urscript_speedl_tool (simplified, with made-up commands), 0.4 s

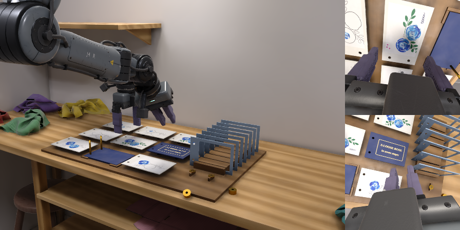R -15 292 1015, 36 78 50, 93 -31 -19, 20. L -156 374 1208, 0 100 0, -53 0 -85, 94. Base. Camera 452, 0 27 96, 100 0 0

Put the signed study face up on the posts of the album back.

right: speedl(in_tool([-0.020, -0.012, 0.032, 0.00, 0.00, 0.00]), a=5)
right: rq_move(199)
left: speedl(in_tool([0.000, -0.001, 0.040, 0.00, 0.00, 0.00]), a=5)
left: rq_move(0)
set_base([0.000, 0.000, 0.000])
